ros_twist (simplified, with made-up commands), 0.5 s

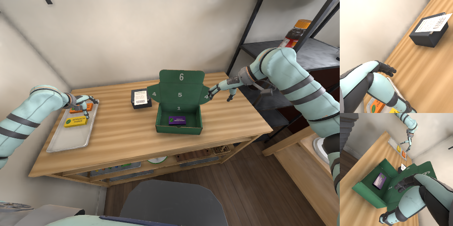R 502 -169 1018, 11 -1 -99, 9 100 0, 63, tips 13 2 105, 18 77 106, 4 77 105. L 462 453 924, 0 -1 -100, -100 -8 0, 81, tips 12 11 103, 18 -89 104, 3 -89 105. Base. Head 6 46. Camera 131 9 1373, 61 7 -79, 10 -99 -1

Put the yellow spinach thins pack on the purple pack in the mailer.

right_twist: {linear: {x: 0.000, y: 0.001, z: 0.000}, angular: {x: 0.00, y: 0.00, z: 0.00}}
right_gripper: {position: 0.063}
right_thumb: {thumb_x: 0.000, thumb_y: 0.000, thumb_z: 0.000}
right_index: {index_x: 0.000, index_y: 0.000, index_z: 0.000}
right_middle: {middle_x: 0.000, middle_y: 0.000, middle_z: 0.000}
left_twist: {linear: {x: -0.023, y: 0.245, z: -0.059}, angular: {x: 0.00, y: 0.00, z: 0.02}}
left_gripper: {position: 0.081}
left_thumb: {thumb_x: 0.000, thumb_y: 0.000, thumb_z: 0.000}
left_index: {index_x: 0.000, index_y: 0.000, index_z: 0.000}
left_middle: {middle_x: 0.000, middle_y: 0.000, middle_z: 0.000}
cmd_vel: {linear: {x: 0.000, y: 0.000}, angular: {z: 0.000}}
head: {pan: 0.00, tilt: 0.00}
